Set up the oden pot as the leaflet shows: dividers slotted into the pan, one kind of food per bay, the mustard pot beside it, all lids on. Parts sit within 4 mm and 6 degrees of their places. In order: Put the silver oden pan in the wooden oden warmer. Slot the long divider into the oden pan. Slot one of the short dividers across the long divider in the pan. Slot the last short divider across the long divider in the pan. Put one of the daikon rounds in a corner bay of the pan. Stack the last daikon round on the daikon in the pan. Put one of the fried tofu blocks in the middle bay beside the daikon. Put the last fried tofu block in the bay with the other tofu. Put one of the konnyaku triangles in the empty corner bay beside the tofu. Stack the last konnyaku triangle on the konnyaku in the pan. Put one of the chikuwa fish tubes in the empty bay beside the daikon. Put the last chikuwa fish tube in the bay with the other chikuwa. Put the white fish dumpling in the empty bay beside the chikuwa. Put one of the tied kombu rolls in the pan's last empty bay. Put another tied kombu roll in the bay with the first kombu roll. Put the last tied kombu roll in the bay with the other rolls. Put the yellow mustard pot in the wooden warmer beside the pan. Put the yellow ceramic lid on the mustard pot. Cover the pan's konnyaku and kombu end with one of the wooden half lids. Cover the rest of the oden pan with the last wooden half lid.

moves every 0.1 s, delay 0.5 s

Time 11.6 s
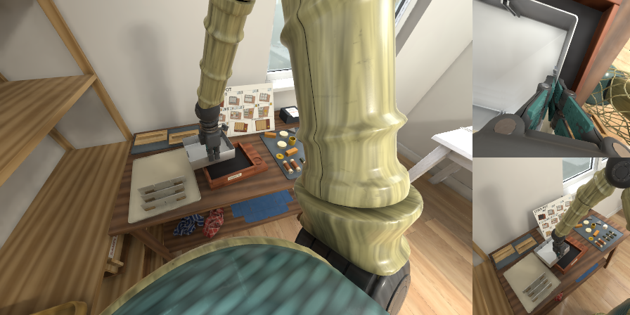C546 R473628378499600499541500409003e513467329 E467546

R500498500502499500500
hold
R500498499502500501500
R504498496
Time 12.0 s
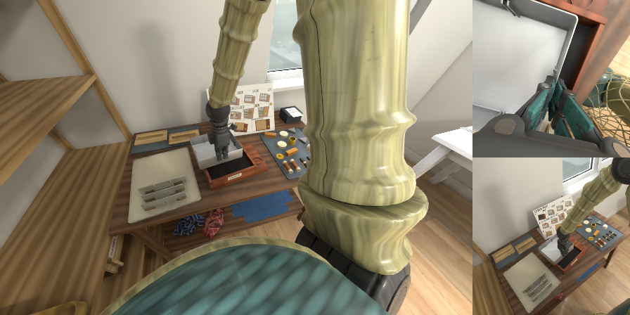C546 R482628379499600499541499409003e518467330 E467546

R510498492503500501500
R517497487505500500500
R522497483506500499500
R523498482505500499500
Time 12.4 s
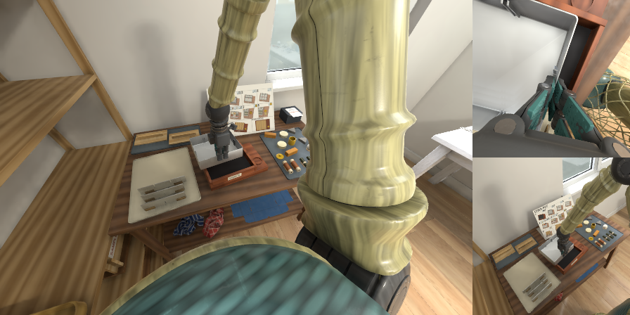C546 R482628379500600500541500409003e518467330 E467546

R521501485504500500500
R513505491503500500500
R506507496
R501504498
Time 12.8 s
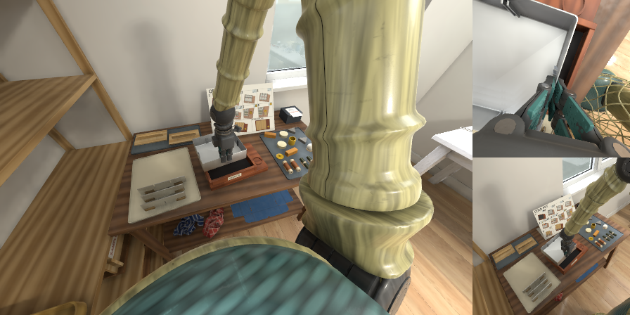C546 R488628375500600504541504409003e518464326 E467546

hold
hold
hold
hold
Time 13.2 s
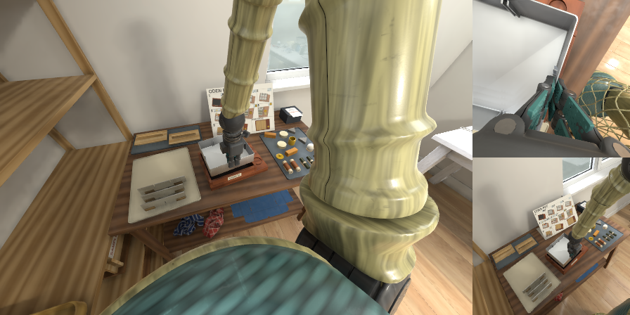C546 R495630370500600508541507409003e517462321 E467546

hold
R499498500
hold
hold
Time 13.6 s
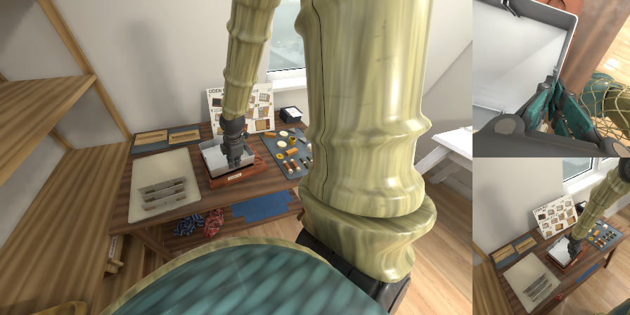C546 R496631369501600508542507409003e516463322 E467546

hold
R500499499
R500501499
R499503500
R499504500
R500503499
R500500497
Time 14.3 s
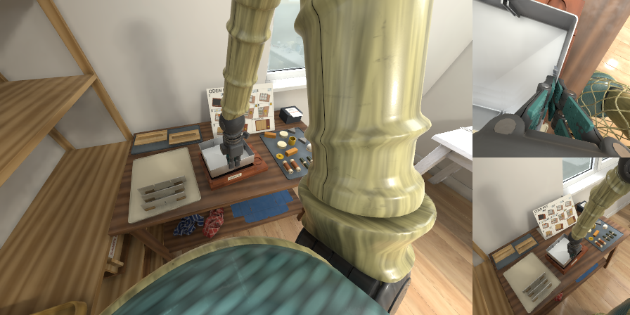C546 R495631369501600508542507409003e516463322 E467546

R499499497
R499499498501500501500
R499500499499500502500
R500501500498500502500e515504510
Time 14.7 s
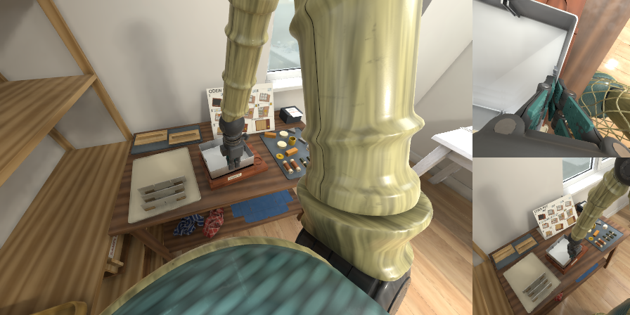C546 R495633369501600508542507409003e515464323 E467546

R501502501e513505510
R500502501499500501500e510504509
R500502500499500501500e506504507
R500503501e501504506
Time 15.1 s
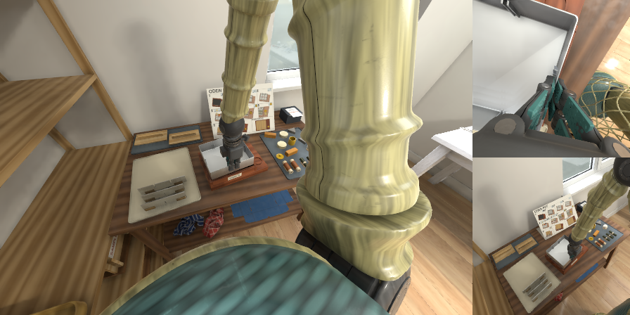C546 R495634368500600507541507409003e515464324 E467546

R500503501e498503503
R500503500e496504502
R500503499e496503502
R500503499e496504502
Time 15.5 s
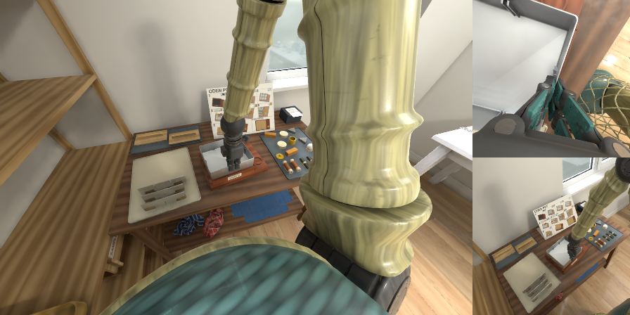C546 R495635369499600503541503409003e520465329 E467546

R500503500e496503502
R500503500e496503502
R500503500e496503502
R500503499e496504501
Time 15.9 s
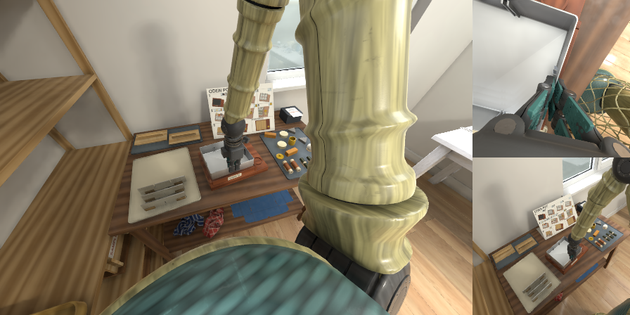C546 R495638369499600503541503409003e520467331 E467546

R500502500e497504501
R500502500e497504502
R500502500e497502501
Re498501500
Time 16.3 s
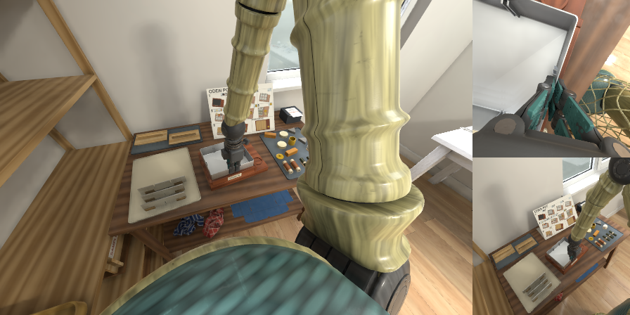C546 R495640369499600503541503409003e519469333 E467546

hold
hold
hold
R500498500
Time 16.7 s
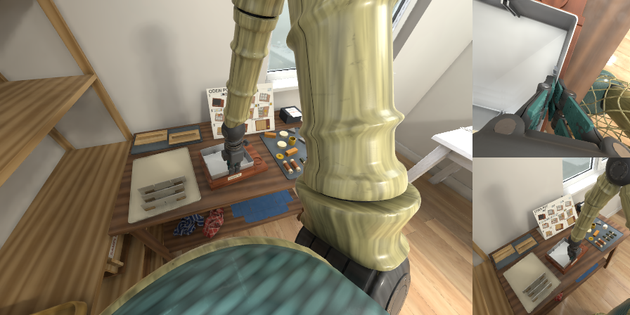C546 R495642369499600503541503409003e518470335 E467546

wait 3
R499500499500500500512
hold
R500500500
hold
R500498499
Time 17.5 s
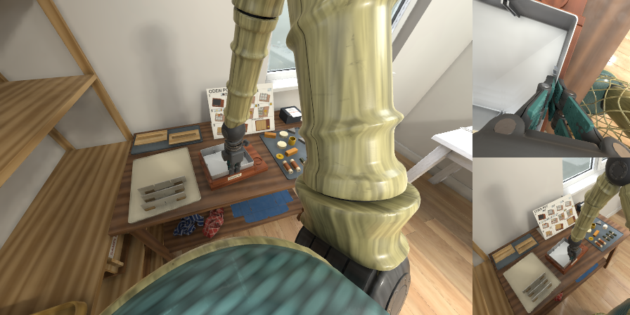C546 R495642369499600503541503409003e517470335 E467546

R500492499
R499482499
R498470499
R490469498
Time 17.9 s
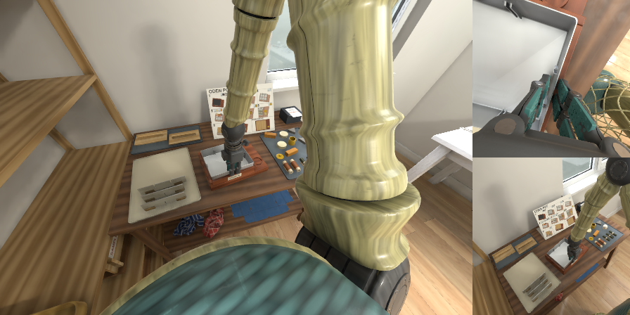C546 R495642369499600502541502409018e518470335 E467546

R471479495
R455491494e479499490
R449498494499501500500e473504496
R450500493e469506496
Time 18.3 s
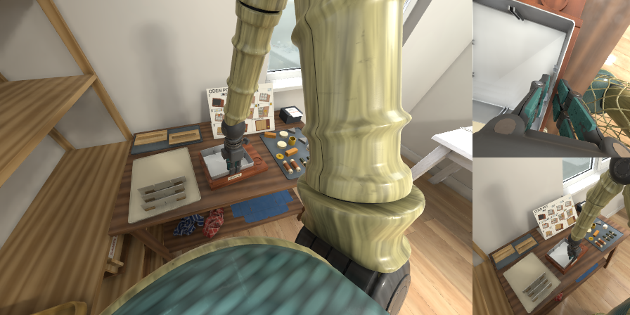C546 R495638369499600503541503409018e520467332 E467546

R450501492e468506495
R449501492500501501500e469507495
R449501493e470508495
R450501493499501500500e471509495
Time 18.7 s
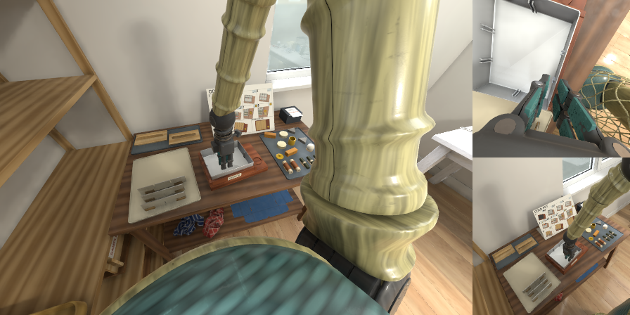C546 R484628368499600503541503409018e517463323 E467546

R450501493e471510494
R449501493500501501500e471511494
R449501493
R450501492500501501500
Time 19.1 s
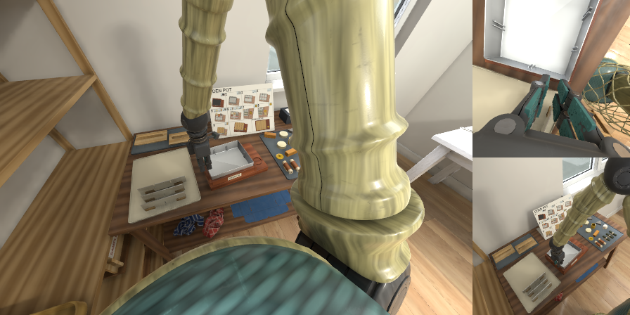C546 R461628364499600502540503408018e502466320 E467546

R450501493
R451503493
R457508494e476516501
R467512495e485516511
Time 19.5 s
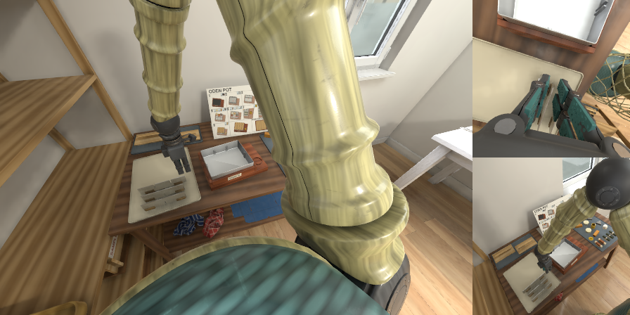C546 R442628362500600502539502408018e488470317 E467546

R482514498499501501500e493513514
R494512499e496509510
R499506500e499504505
R500501500e500500502
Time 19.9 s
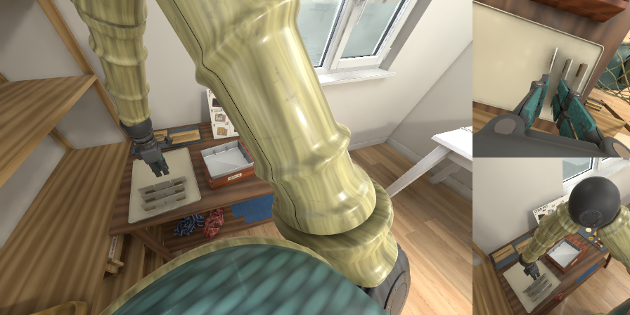C546 R417629358500600502537502407018e475476312 E467546

Re501500501
hold
R502502500
R505508501
